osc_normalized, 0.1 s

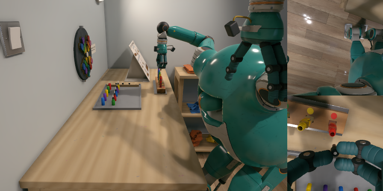R 177 -515 161, 5 3 -100, 0 100 3, 2, tips 0 -11 129, 12 10 131, -12 6 130. L 242 285 309, 0 0 -100, 0 -100 0, 126, tips 0 75 145, 12 -74 147, -12 -74 147. Base. Camera 580 645 441, -23 -91 -35, -97 25 0

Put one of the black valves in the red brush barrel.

[-0.008, -0.009, -0.037, 0.032, 0.046, 0.000, 1.00, 0.000, 0.000, 0.000, 0.000, 0.000, 0.000, 0.000, 0.000, 0.000, 0.000, 0.000, 0.000, 0.000, 0.000, 0.000, -1.00, 0.000, 0.000, 0.000, 0.000, 0.000, 0.000, 0.000, 0.000, 0.000, 0.000, 0.000, 0.000]
